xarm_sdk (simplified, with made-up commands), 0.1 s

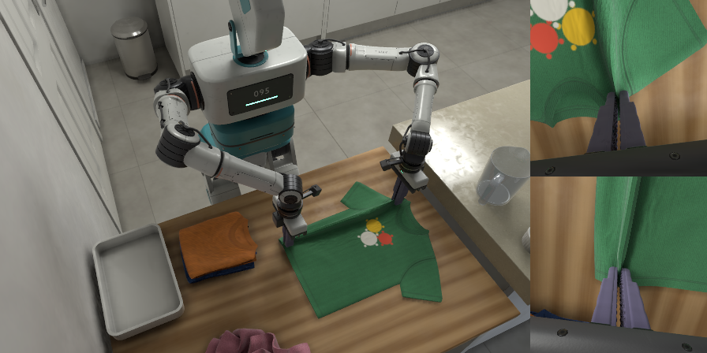R 461 -48 840, 0 0 -100, 100 1 0, 5. L 458 338 840, 1 0 -100, -100 -1 -1, 5. Base. Camera 1041 -337 1952, -59 22 -78, 38 93 -2
right.set_servo_cartesian([460.7, -47.7, 839.6, 179.9, -0.1, 90.6])
right.set_gripper_position(34)
left.set_servo_cartesian([457.6, 338.0, 840.3, -179.6, -0.2, -89.6])
left.set_gripper_position(32)
base.move(0.0, 0.0, 0.0)

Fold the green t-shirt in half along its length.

right.set_servo_cartesian([467.7, -47.6, 861.7, 180.0, -0.1, 90.6])
right.set_gripper_position(45)
left.set_servo_cartesian([464.5, 338.5, 862.3, -179.7, -0.1, -89.6])
left.set_gripper_position(43)
